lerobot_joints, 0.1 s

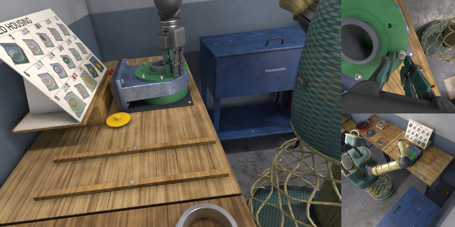R joints 137 41 48 126 -65 -66 11, 572 -146 981, -1 -1 -100, -83 56 0, 24. Torso joints 564. Base. Camera 481 559 1266, 14 -82 -55, -99 -11 -9
{"j1.pos": 136.9, "j2.pos": 41.0, "j3.pos": 48.0, "j4.pos": 126.3, "j5.pos": -65.0, "j6.pos": -66.5, "j7.pos": 10.9, "grip.pos": 21, "t1.pos": 563.8, "forward.pos": 0.0, "left.pos": 0.0, "turn_left.pos": 0.0}

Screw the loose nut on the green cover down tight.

{"j1.pos": 137.1, "j2.pos": 40.9, "j3.pos": 48.0, "j4.pos": 126.8, "j5.pos": -65.5, "j6.pos": -65.9, "j7.pos": 11.6, "grip.pos": 21, "t1.pos": 563.8, "forward.pos": 0.0, "left.pos": 0.0, "turn_left.pos": 0.0}
